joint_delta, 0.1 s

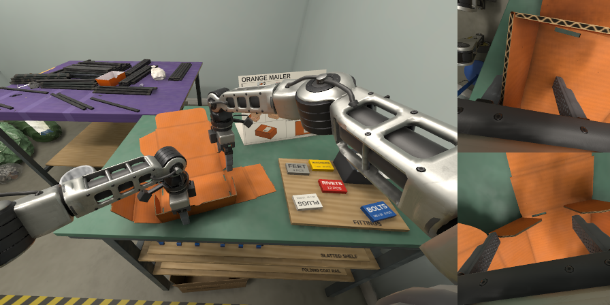R joints 88 10 -116 45 -69 77 -60, 559 -124 90, -12 -1 -99, -99 -3 12, 110. L joints 63 17 -86 81 -112 84 -24, 429 39 17, -6 1 -100, 100 3 -6, 61. Torso joints 468. Base. Head -15 43. Camera 116 -21 528, 71 -19 -67, -26 -97 0

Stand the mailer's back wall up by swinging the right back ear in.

R489488502471509519483499 L488486497457514490471502 T498 B500500500
